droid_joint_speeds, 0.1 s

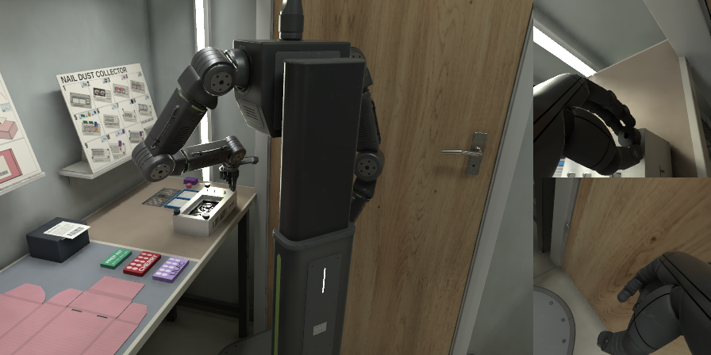R joints -19 16 -38 46 -78 -20 143, 124 -213 525, -13 22 -97, 89 -41 -22, 22, tips 12 15 104, 13 64 105, 5 37 62, -9 34 55, -18 33 49. L joints 23 33 -76 117 -3 -73 66, 355 36 837, 0 0 -100, -96 27 0, 17, tips 13 -24 104, 20 -54 105, 5 -54 105, -8 -34 55, -18 -33 50. Torso joints 828. Base. Camera -882 588 1400, 81 -46 -36, -48 -88 2

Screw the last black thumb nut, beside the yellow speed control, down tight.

[0.00, 0.00, 0.00, 0.00, 0.00, 0.00, 0.00, 0.72, 0.000, 0.000, 0.000, 0.000, 0.000, 0.000, 0.000, 0.000, 0.000, 0.000, 0.000, 0.000, 0.000, 0.000, 0.000, 0.03, 0.02, 0.00, 0.00, 0.05, 0.05, -0.05, 0.85, 0.001, -0.015, 0.000, 0.000, 0.028, 0.001, 0.000, -0.058, -0.002, 0.000, 0.000, 0.000, 0.000, 0.000, 0.000, 0.000, 0.000, 0.000, 0.00]
